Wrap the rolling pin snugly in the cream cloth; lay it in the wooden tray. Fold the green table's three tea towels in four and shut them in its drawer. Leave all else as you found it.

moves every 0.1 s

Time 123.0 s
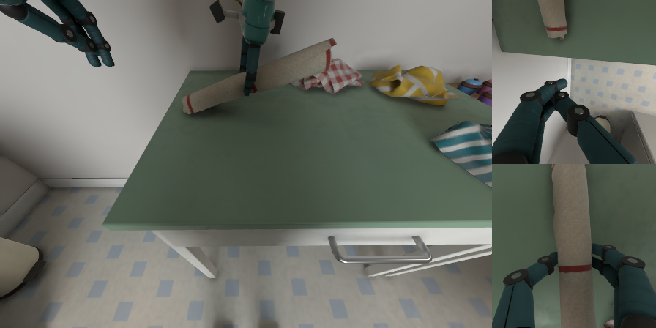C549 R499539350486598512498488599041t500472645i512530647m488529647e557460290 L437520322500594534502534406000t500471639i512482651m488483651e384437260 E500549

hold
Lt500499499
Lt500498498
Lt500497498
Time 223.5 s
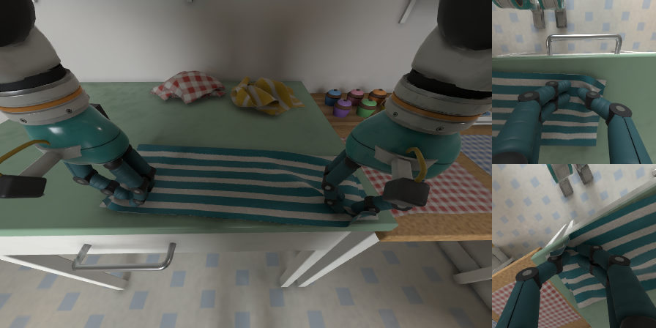C546 R541554283502600499410502543010t500486645i512513647m488513647e599450279 L452554286498600500400498503009t500513645i512488647m488487647e392456271 E500546

R509500495 L490500499
R509500496e506496496 L490500499
R509500496 L490500499
R510500496 L489500499t500501500
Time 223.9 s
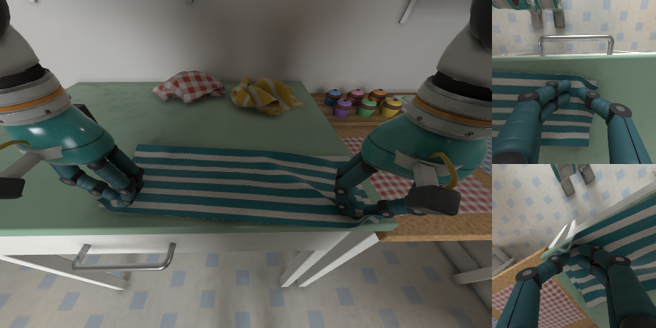C546 R544554281502600500410502543011t500486645i512514647m488513647e602448277 L447554286498600501400498503009t500513645i512488647m488487647e389455268 E500546

R510501495 L490501499
R509500496 L490500499
R509500496 L490500499
R509500496 L490500500t500501501
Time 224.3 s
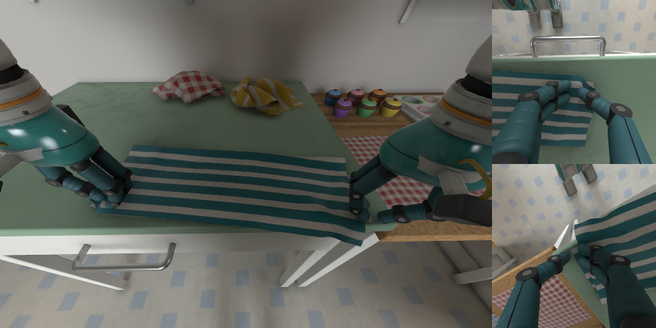C546 R549554279502600499410502543010t500486645i512513647m488513647e606448275 L443554285498600501400498503010t500514645i512488647m488487647e386454265 E500546

R508499496 L490500500
R506495497 L492496500t500501501
R503491498 L495491500
R501490499 L497489501t500501500
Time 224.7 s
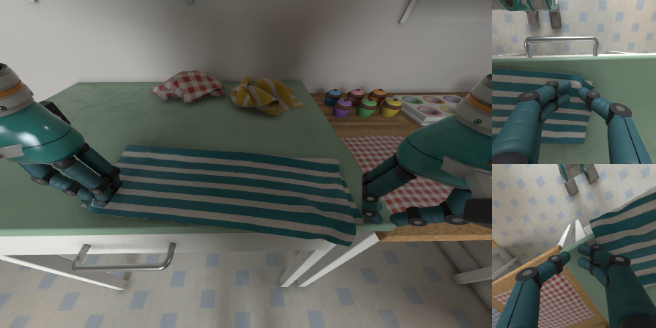C546 R551552278502600500410502543010t500486645i512513647m488513647e609446272 L439552285498600501400498503010t500515646i512488647m488487647e383452262 E500546

R501490500 L497489501t500500499
R502489500 L496489500
R501488500 L497488501
R496485505 L499485505
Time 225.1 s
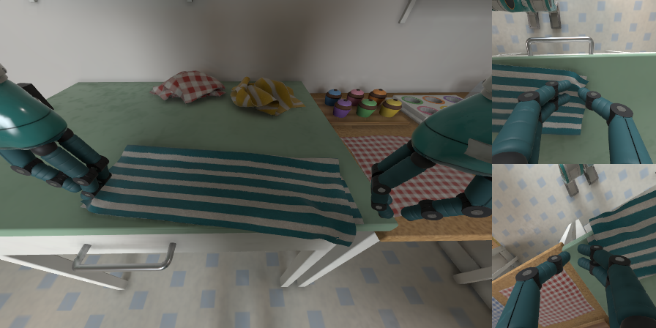C546 R552547278502600500410502543010t500486645i512513647m488513647e610443270 L438547286498600501400498503010t500514645i512488647m488487647e381449260 E500546

R491481511 L501482508
R488479515e491485503 L502479510
R488480514e490485503 L502479510
R489480514e492487502 L502480510
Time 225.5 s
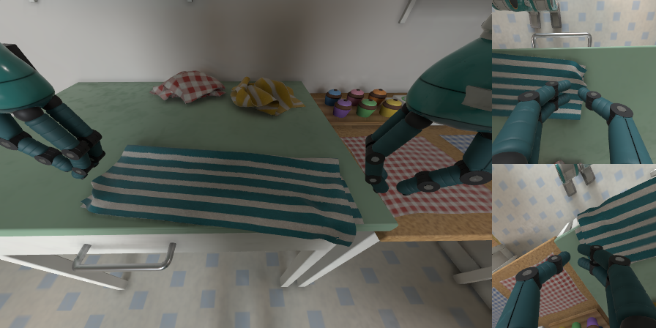C546 R547538283502600499410502543010t500486645i512513647m488513647e607437271 L439538289498600501400498503010t500514645i512488647m488487647e382445259 E500546

R490481513 L503481509
R494488508 L502488505
hold
L500500501
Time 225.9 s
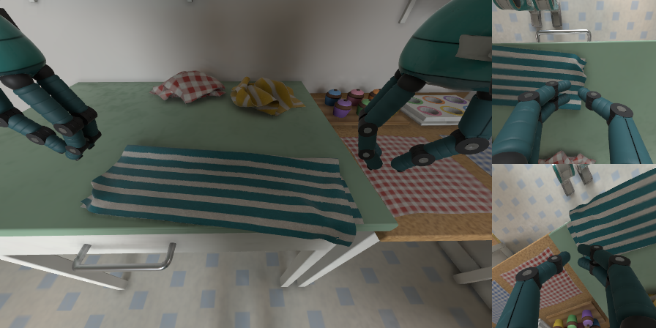C546 R545533287502600499410502543010t500486645i512513647m488513647e605434271 L439533292498600501400498503010t500514645i512488647m488487647e382442259 E500546

hold
L502500500t500503500i500496500m500497500
R500502499501498502500 L512500502
R500504498501495504500 L523499504t500504500i500495500m500496500e517499517
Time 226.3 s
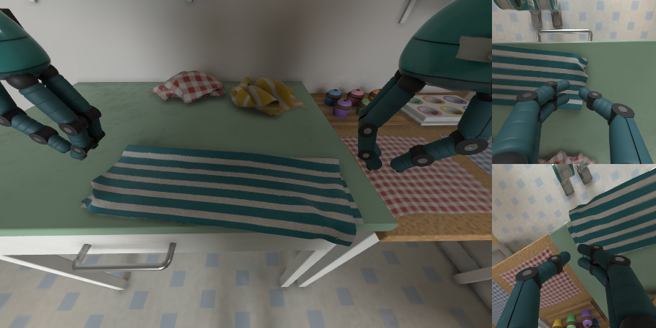C546 R545533287501600500409501542010t500486645i512513647m488513647e606435271 L441533292498600501400498504015t500517645i512485647m488485647e384443261 E500546

R500505498500494504500 L529499504t500504500i500495500m500495500e521498520
R500504499501494504500 L529499504t500504500i500496500
R499504498501494504500 L528500504t500505500i500495500m500494500
R499504498501493504500 L528499505500500499500i500496500
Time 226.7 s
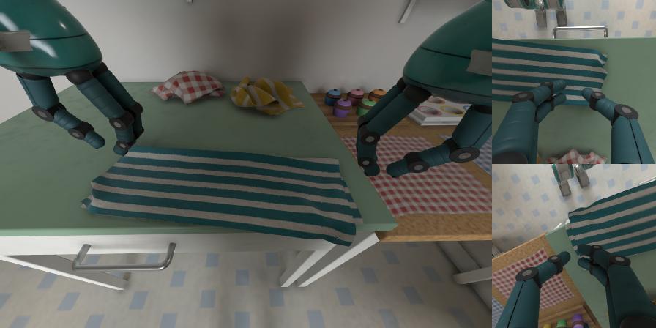C546 R544535286495600501406495533010t500486645i512513647m488513647e608436270 L454533294498600500400498503024t500521645i512480647m488480647e393443269 E500546

R499504499501494505500 L528499504t500506500i500494500m500494500
R500504498501494505500 L528499504t500504500i500496500m500496500
R500504498501494504500 L529499504500501499500t500506500i500494500m500494500
R499504498500494504500 L528499505m500496500e523500513
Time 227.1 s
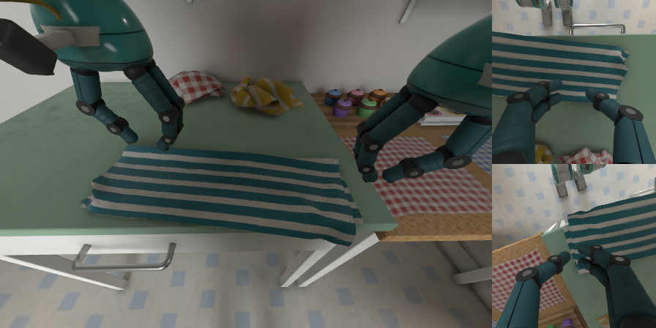C546 R544537285488599501404488524010t500486645i512513647m488513647e612438268 L466532296499600500400499504036t500527645i512474647m488474647e402444276 E500546

R499504498500494504500 L528500504t500506500i500493500m500494500
R500504498501494504500 L528500504t500504500i500496500m500496500
R500504498501494504500 L528499505501500499500t500506500i500493500m500493500
R499504499501494504500 L528499504t500504500i500496500m500496500
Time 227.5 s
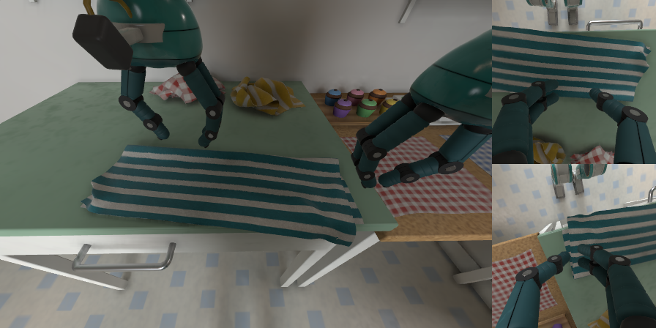C546 R543539284481598500403482515010t500486645i512513647m488513647e614440266 L479532298500600500400500504048t500533645i512468647m488468647e413445281 E500546

R499504499501495503500 L525503502500501500500t500506500i500494500m500494500
R499505499 L523506501500502500500t500504500
R499505499500498501500 L522508500t500505500i500495500m500495500e522504506
R499505499500498501500 L522508500500501500500m500496500
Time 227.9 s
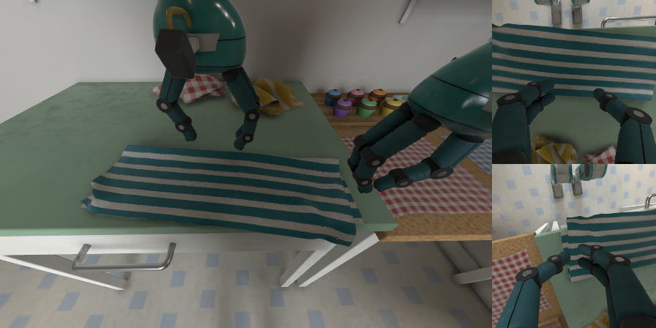C546 R543541284478598500403479509010t500486645i512513647m488513647e615442266 L489534299500600500400499506059t500539645i512462647m488463647e423447285 E500546

R500505499501498501500 L521507500500502500500t500504500i500496500m500495500
R500505499501498501500 L521508500500502500500t500504500i500496500
R499504499500498501500 L522508500t500505500i500495500m500496500
R499504499500498501500 L522508500501501501500m500497500
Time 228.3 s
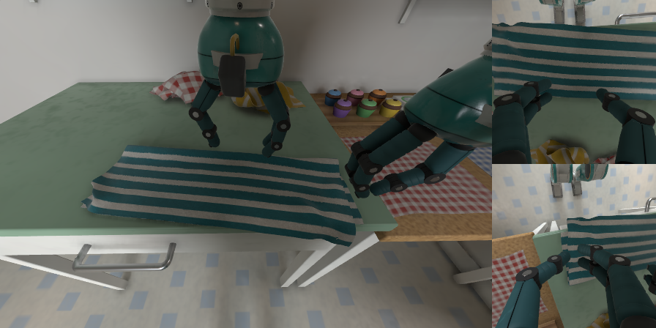C546 R543543283477597500403477506010t500486645i512513647m488513647e615443266 L499538299499600500400499508069t500544645i512458647m488458647e432451287 E500546

R499505499501497500500 L522508501501502501500t500504500i500496500m500496500
R499505499501497500500 L522507501t500503500i500496500m500496500
R499505499500498501500 L522507500500501500500t500504500i500496500m500495500
R500504500500498501500 L522508500500502500500t500504500i500496500
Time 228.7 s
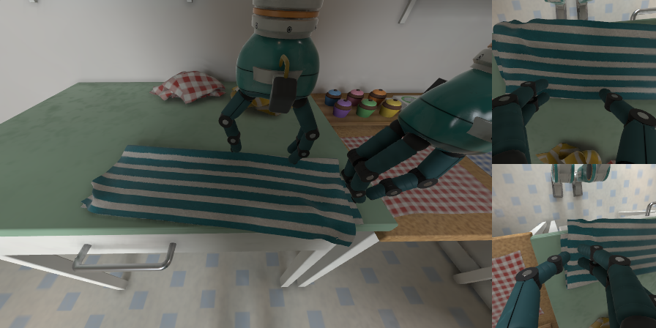C546 R542545283476597500403476502010t500486645i512513647m488513647e615445267 L509541300498600500401498510077t500548645i512453647m488453647e442455288 E500546

R500504500501498501500 L522508500t500504500i500496500m500496500e523506500
R499505499501498501500 L522508500500501500500t500503500m500497500e523505499
R499505499500498501500 L522508500501502500500t500504500i500496500m500496500
R500504500501498501500 L520507500
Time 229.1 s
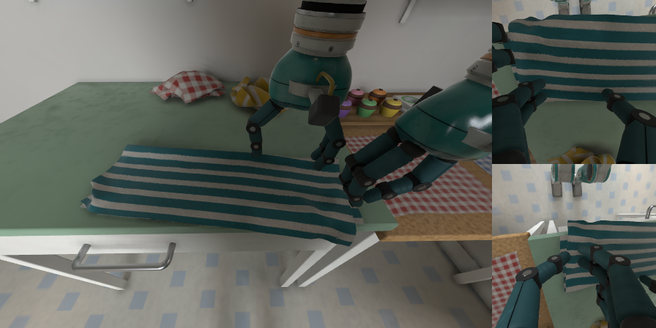C546 R542547283475597500403475499010t500486645i512513647m488513647e615446267 L518544300497600501401497513086t500552645i512449647m488449647e452458287 E500546

R500505499 L513508500
R500506499 L505509500500500500500
R500505500e496500503 L501509500
R500505500e496500503 L501509500
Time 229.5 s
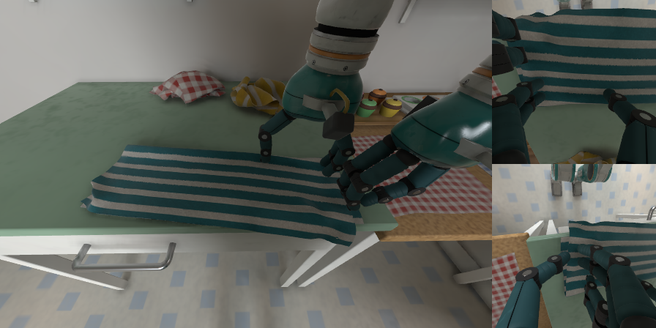C546 R542549282474597500403474498010t500486645i512513647m488513647e615447267 L522548300497600501401497513089t500554645i512447647m488448647e456461287 E500546

R499505501e498503503 L501509500
R500505500 L501509500
R500503500
L500501501
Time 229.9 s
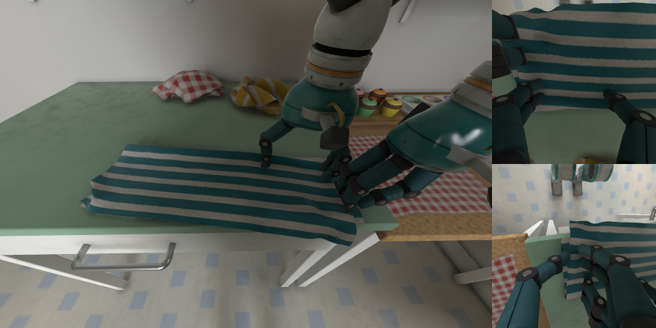C546 R542551283474597500403474498010t500486645i512513647m488513647e614448268 L522551300497600501401497513089t500554645i512447647m488448647e457463287 E500546

hold
hold
R500502500 L500502499
R500505500 L500504499
